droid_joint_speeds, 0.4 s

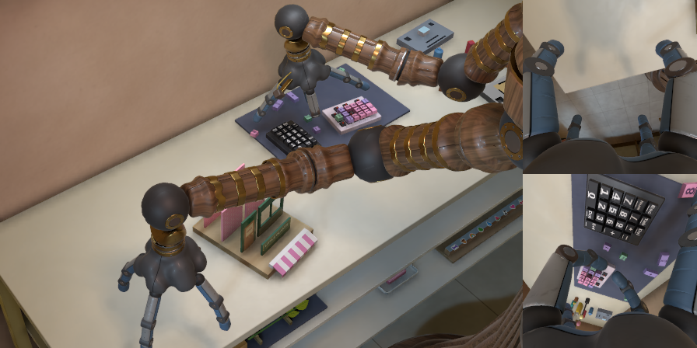R joints 41 23 -43 83 8 -112 57, 612 -386 85, -21 -14 -97, 55 -83 0, 19, tips 0 -19 163, 146 0 158, 0 19 163, -146 0 157. L joints -43 45 87 98 -45 -98 39, 630 358 157, 0 0 -100, 0 -100 0, 195, tips 0 110 179, 110 0 179, 0 -110 179, -110 0 179. Torso joints 531. Base. Camera 151 1156 1469, 25 -65 -72, -92 -39 3

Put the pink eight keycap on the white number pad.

[-0.25, 0.17, 0.00, -0.30, 0.27, 0.48, -0.37, 0.89, 0.000, 0.000, 0.000, 0.000, 0.000, 0.000, 0.000, 0.000, 0.000, 0.000, 0.000, 0.000, 0.00, 0.00, 0.00, 0.00, 0.00, 0.00, 0.00, 0.00, 0.000, 0.000, 0.000, 0.000, 0.000, 0.000, 0.000, 0.000, 0.000, 0.000, 0.000, 0.000, 0.000, 0.000, 0.000, 0.000]
